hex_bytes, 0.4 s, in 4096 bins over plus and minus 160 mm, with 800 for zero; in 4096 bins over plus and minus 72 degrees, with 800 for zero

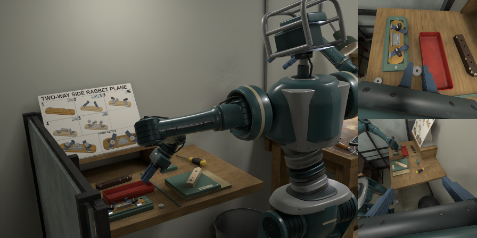R 450 259 1781, -79 58 -22, -36 -14 92, 110. L -164 630 1375, -63 75 -21, -26 5 97, 20. Base. Camera 714, -1 27 96, 100 5 0

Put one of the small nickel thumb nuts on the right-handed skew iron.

8008008008008008000008FB5519D88C38B56DCFEF800800800
